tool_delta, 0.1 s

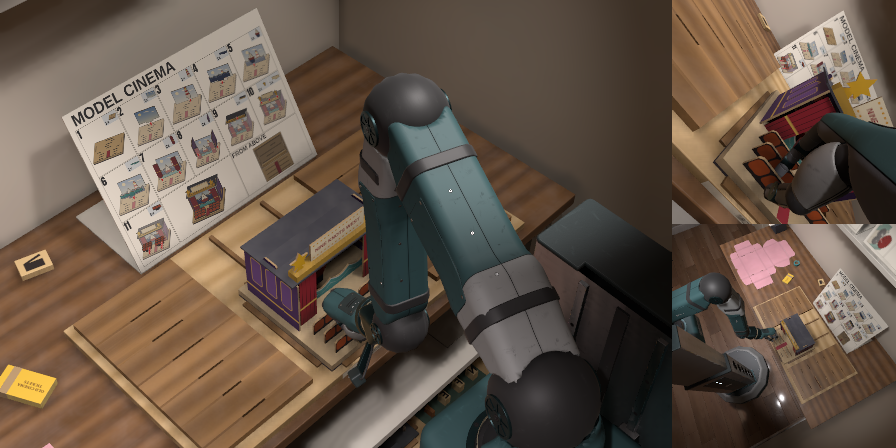R 21 1322 1017, 12 95 30, -69 -14 72, 3, tips 15 34 124, 16 59 125, 6 44 66. Base. Camera 1380, 0 73 69, 100 0 0

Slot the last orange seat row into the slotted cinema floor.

R499500499500500500501t500499500i500501500m500500505
